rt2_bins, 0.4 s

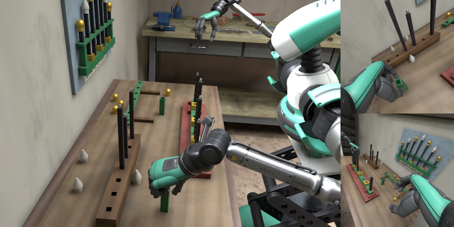R 426 -394 278, 2 42 -91, 84 49 24, 43, tips 15 18 124, 24 75 126, 6 76 125, -10 41 66, -21 39 60. L 527 368 84, -2 -22 -98, -100 7 0, 17, tips 15 -25 124, 15 -69 126, 7 -43 74, -9 -40 66, -21 -39 60. Base. Camera 497 935 615, 5 -88 -48, -100 -8 5

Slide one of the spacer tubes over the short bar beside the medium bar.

0 128 128 128 128 128 128 141 128 128 128 128 128 128 128 128 128 128 128 128 128 128 128 128 128 125 128 128 128 237 128 126 128 128 133 128 128 128 128 128 128 128 128 128 128 128 128 128
